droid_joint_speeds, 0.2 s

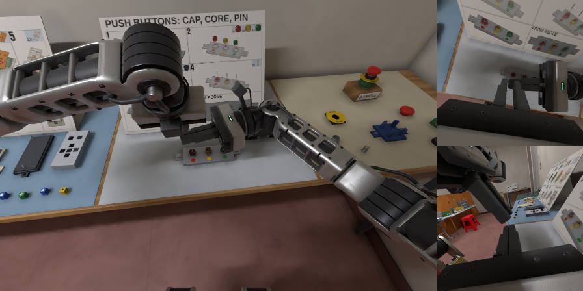R joints 42 17 -50 73 -53 69 -87, 425 74 106, -30 95 -5, 95 30 0, 1. L joints 74 29 -73 122 -123 106 90, 418 83 143, 42 5 -91, 13 -99 0, 14. Torso joints 379. Base. Head 0 50. Camera 117 0 445, 64 0 -77, 0 -100 0

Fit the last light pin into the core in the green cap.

[0.01, 0.00, 0.00, 0.01, 0.00, 0.00, 0.01, 1.00, 0.09, 0.04, -0.19, -0.06, 0.01, -0.19, 0.03, 0.87, -0.005, 0.000, 0.000, 0.00, 0.00, 0.00]
